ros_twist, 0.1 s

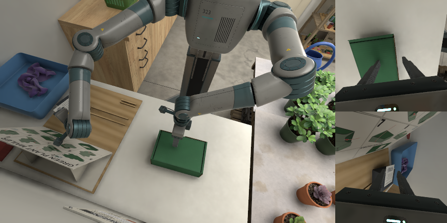R 629 -625 144, -35 -75 -56, -23 -51 83, 43. L 577 -65 105, 0 0 -100, -100 2 0, 81. Base. Camera 923 -77 875, -52 -7 -85, -22 97 5

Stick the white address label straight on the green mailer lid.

right_twist: {linear: {x: -0.031, y: -0.069, z: -0.081}, angular: {x: 0.01, y: 0.01, z: 0.04}}
right_gripper: {position: 0.036}
left_twist: {linear: {x: -0.002, y: -0.003, z: 0.086}, angular: {x: 0.00, y: 0.00, z: 0.00}}
left_gripper: {position: 0.081}
cmd_vel: {linear: {x: 0.000, y: 0.000}, angular: {z: 0.00}}
